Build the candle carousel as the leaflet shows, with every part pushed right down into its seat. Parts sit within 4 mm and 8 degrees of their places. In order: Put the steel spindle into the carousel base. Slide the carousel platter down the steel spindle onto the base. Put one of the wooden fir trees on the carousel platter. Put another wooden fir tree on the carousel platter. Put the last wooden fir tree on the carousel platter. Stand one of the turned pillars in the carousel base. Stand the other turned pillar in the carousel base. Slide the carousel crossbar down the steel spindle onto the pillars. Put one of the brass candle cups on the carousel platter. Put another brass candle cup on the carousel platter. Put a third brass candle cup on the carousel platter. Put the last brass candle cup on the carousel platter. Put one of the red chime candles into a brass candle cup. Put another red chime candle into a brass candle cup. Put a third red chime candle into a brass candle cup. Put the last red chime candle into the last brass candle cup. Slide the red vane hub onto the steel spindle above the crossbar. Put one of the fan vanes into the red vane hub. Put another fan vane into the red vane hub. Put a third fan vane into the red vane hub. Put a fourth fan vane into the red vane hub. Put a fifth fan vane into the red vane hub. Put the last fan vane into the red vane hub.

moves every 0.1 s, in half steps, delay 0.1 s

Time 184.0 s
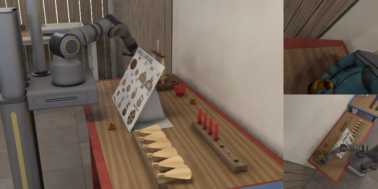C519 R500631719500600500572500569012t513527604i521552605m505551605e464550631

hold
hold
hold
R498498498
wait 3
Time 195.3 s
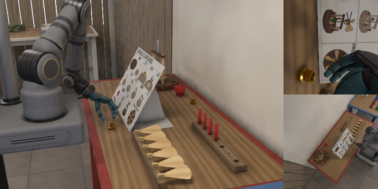C519 R464632558531576443588500548033t513517604i520562606m505562605e443523543

R517540506t501510498i500494499m500496499
R511540505t500501500i500498500m500499500
R504532501t500508499i500495499m500496499
R502518500t499497501i500501500m500499500
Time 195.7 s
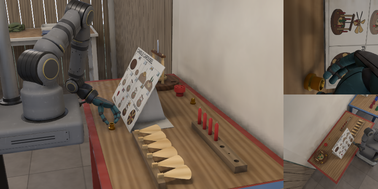C519 R466639559531576443588500548023t513522604i520557605m505559605e445529547

hold
hold
Rt500502500i500498500m500498500
Rt500505500i500495500m500496501
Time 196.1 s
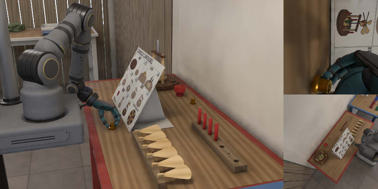C519 R466641559531576443588500548024t512521605i520557605m505558605e445530547

hold
Rt500505500i500495500m500496500
Rt500499500i500501500m500495500
Rt500499500i500501500m500494500
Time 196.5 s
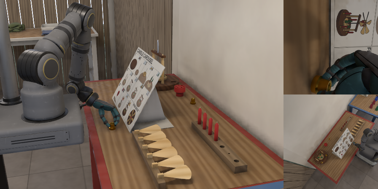C519 R466641559531576443588500548017t512524605i520554606m505553606e445530547

Rt501505499i500497499m500499499
Rt501515496i499492498m500497497
Rt502519495i499491498m500496497
Rt501514496i499493498
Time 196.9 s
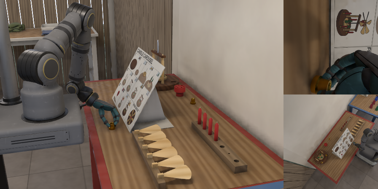C519 R466641559531576443588500548014t512526604i520553605m505552605e445530547

Rt502514496i499492498m500494498
hold
R502498498t502514495i498491497
R502488498t503515495
R502474500m500493497
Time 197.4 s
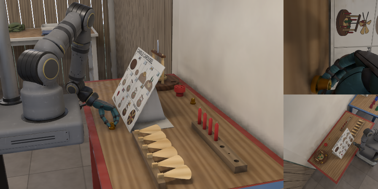C519 R466640559531576443588500548013t512527604i520553605m505552605e445529547

R508448511t503515495e500462472
R513426522t502516494i499490497e499448460
R519408538t502517494m499493497
R525402549t502519493i498488496m499492497
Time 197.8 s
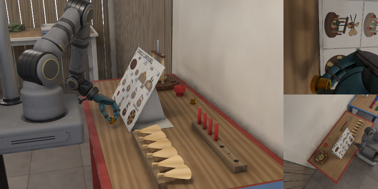C519 R468631562531576444588500548013t513527604i520553606m506551605e444521541

R530400559
R533400564
R533402566
R533404568500500502500
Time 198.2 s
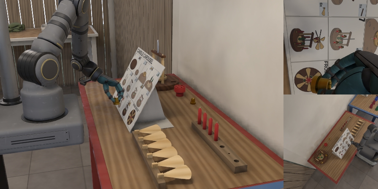C519 R473612573531576443588500548013t513527604i520554606m505551605e442514534

R533406570
R535408570
R533414564
R530424557
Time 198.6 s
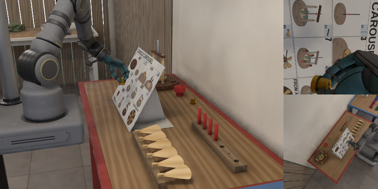C519 R478595586530577443588501548012t513527604i520554606m505551605e441513533

R524442543
R516462528
R508482513
hold
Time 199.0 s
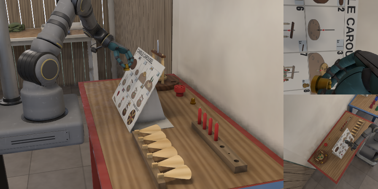C519 R482585594530577443588501548012t513527604i520554606m505551605e442514535

hold
R502498498
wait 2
B501504500
B502510500
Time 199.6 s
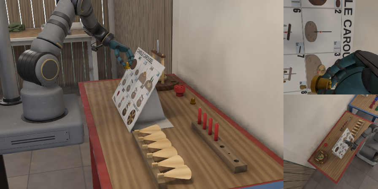C519 R482585594531577444588500548012t513527604i520554606m505551605e441514535

B503518500
Rt501518494 B504526500
B505534500
B506541500
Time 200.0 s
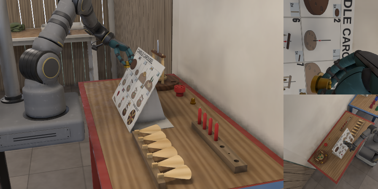C519 R482585603531577444588500548013t513527604i520553606m505551605e441514546

B508547500
B509552500
B510557500
B510562500
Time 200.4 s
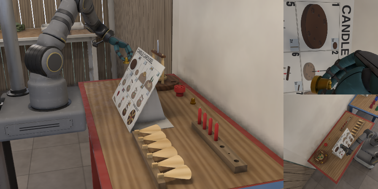C519 R480585623531577444588500548012t512527604i520553606m505551605e439514567

B511567500
B511570500
B512572500
B512573499
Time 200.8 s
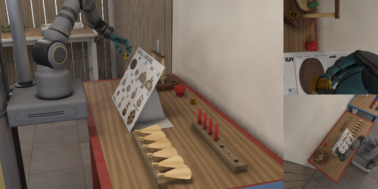C519 R477585652531577444588500548012t512527604i520553606m505551605e436514596

B512573499
B512573500
B512572500
B511570500
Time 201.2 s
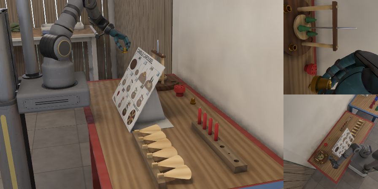C519 R475585683531577443588500548012t512527604i520553606m505551605e434514627

B510567500
B510563500
B510559500
B509554500
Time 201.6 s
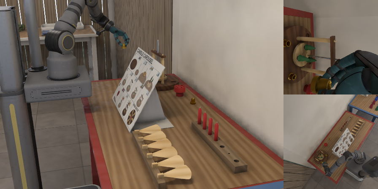C519 R472585711531577443588500548012t512527604i520553606m505551605e431514654

B508548500
B507541500
B506535500
B504528500
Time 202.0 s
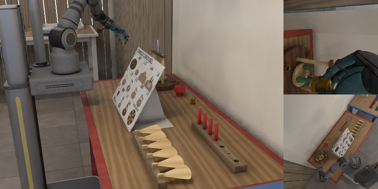C519 R471585728531577443588500548012t512527604i520553606m505551605e430514669

B503520500
B502512500
hold
hold
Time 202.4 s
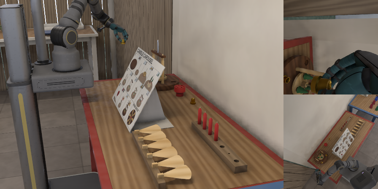C519 R470585738531577443588500548012t512527604i520553606m505551605e429514678

hold
hold
R502498500
R514496502
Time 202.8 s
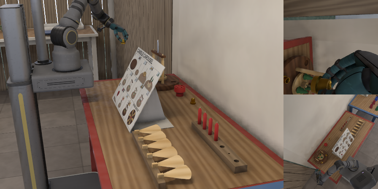C519 R470585738531577443588500548012t512527604i520553606m505551605e429514678

R531494504
R562492510
R589494514502500500500
R613502515
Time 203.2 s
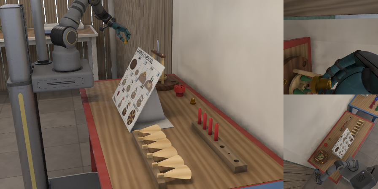C519 R477584739530577443588501548012t512527604i520553606m505551605e432517679

R622516510504500499500
R625534502506498497500
R620550494506498497500
R611568485506498497500
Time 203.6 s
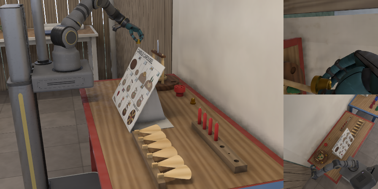C519 R496587741530577445588500548012t512527604i520553606m505551605e438523682

R602580478506500497500
R593590473508500497500
R585598469508498497500
R574604466e542564494
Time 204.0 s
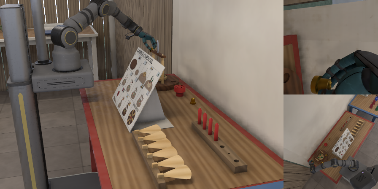C519 R517603738532579447588496547012t512527604i520553606m505551605e448536684

R564608463506498499500
R554608465
R544600468504500499500
R529578478
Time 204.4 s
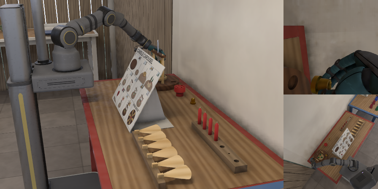C519 R529622732532580449588495548012t512527604i520553606m505551605e454549683

R516552486
R505526493
R501510496
hold
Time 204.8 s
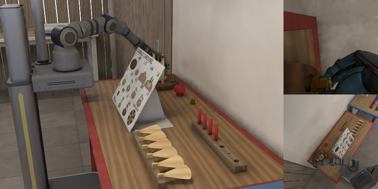C519 R532631730532580450588495548012t512527604i520553606m505551605e455554684

hold
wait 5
R500498498502500498500
R500502498
R502504498502500498500
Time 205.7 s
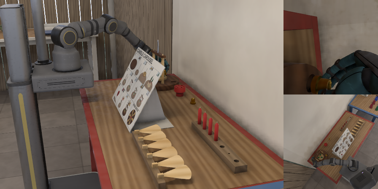C519 R532632730533580450588494548012t512527604i520553606m505551605e455554684

R502508498
R502508498
R500508498
R500508498
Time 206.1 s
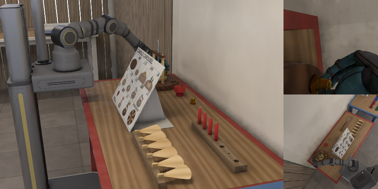C519 R532633730533580451588493548012t512527604i520553606m505551605e454555684

R500508498
R500508498
R500506498
R500504498
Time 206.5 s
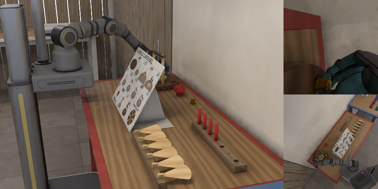C519 R532635730533580451588493548012t512527604i520553606m505551605e454556684

hold
hold
R500500498
hold
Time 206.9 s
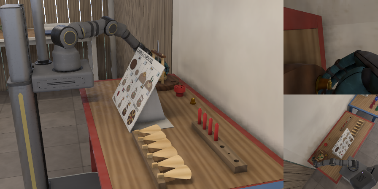C519 R532635730533580451588493548012t512527604i520553606m505551605e454557684

hold
Rt501509497i499493498m500496498
Rt501500500i500499500m500499500
Rt500499500i500501500m500501500
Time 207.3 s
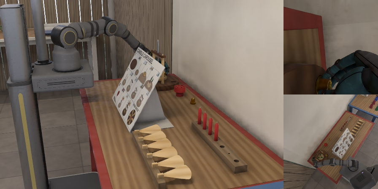C519 R532635730533580451588493548013t512527604i520553606m505552605e454557684

R500498498t500499500i500502500m500501500
Rt500498500i500503500m500502500
Rt500497500i500503500m500503500
Rt500495500i500506500m500505500
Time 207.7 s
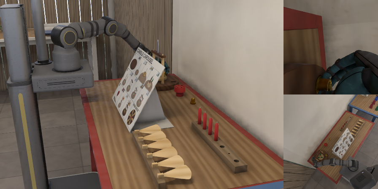C519 R532635730533580451588493548017t512525605i520555606m505554606e454557684

Rt501496500
Ri500506500
hold
Ri501500500
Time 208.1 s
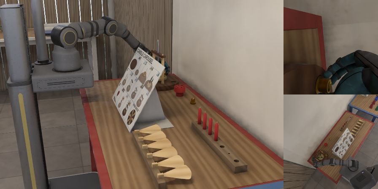C519 R532635730533580451588493548026t512520605i520560605m505558606e454557684

Ri500498500
Ri500497500
Ri500497500
hold
Ri500498500
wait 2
R502488498t500496500i500504500m500504500
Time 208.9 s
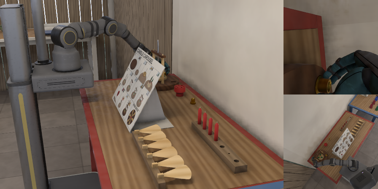C519 R532635730533580451588493548025t513520604i520558605m505559606e454557684

R502476498i500505500
R502454498
R502438500
R508418503
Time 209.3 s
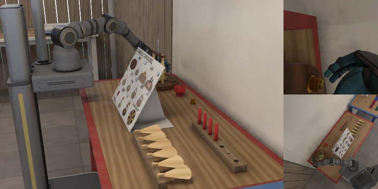C519 R532629730534580451588493548033t513516605i520562605m505562606e454551683

R515404506
R519390510
R522386511
R522392511
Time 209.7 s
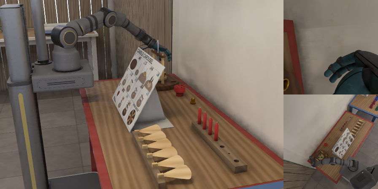C519 R535612731534580451588493548034t513516605i520563605m505563606e454545682

R519404510
R513428504
R508452503
R504476499
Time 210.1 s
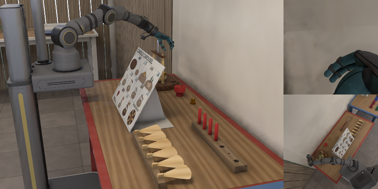C519 R538596733533580451588493548034t513516605i520563605m505563606e453541681

hold
hold
hold
B500499500
B500490500
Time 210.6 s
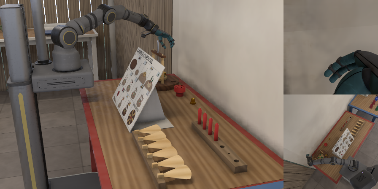C519 R538595733533580451588493548034t513516605i520563605m505563606e453541681

R502498498 B501475500
R503496492502500500500 B502461499
B502453499
R500500498 B501455500
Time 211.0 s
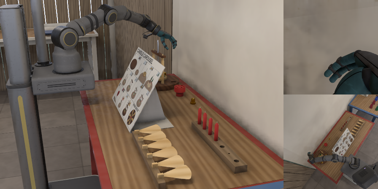C519 R543594719533581451588492547034t513516605i520563605m505563606e457541667

B501465500
B501482500
hold
hold
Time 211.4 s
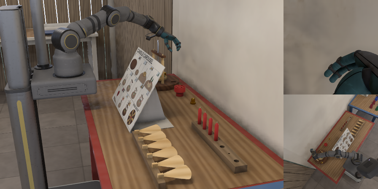C519 R545595710533581451588492548034t513516605i520563605m505563606e460541658

hold
hold
R501498496
hold
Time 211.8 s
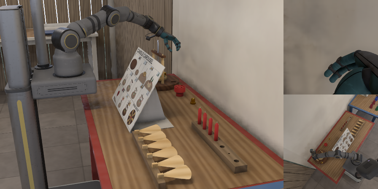C519 R545595711534580451588492548034t513516605i520563605m505563606e460541658

hold
B502500500
B509500500
B516500500
B515501500
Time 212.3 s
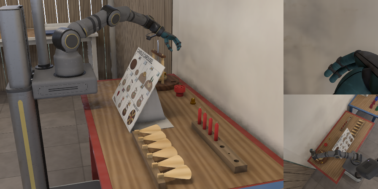C519 R548594711534580451588492548034t513516605i520563605m505563606e463541659

hold
hold
hold
hold
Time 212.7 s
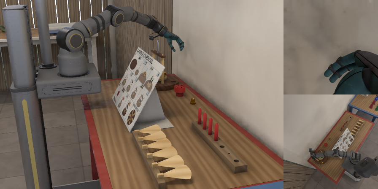C519 R550594712534580451588492548034t513516605i520563605m505563606e465541660

hold
hold
hold
R496492486502504502500
R492482473502508502500
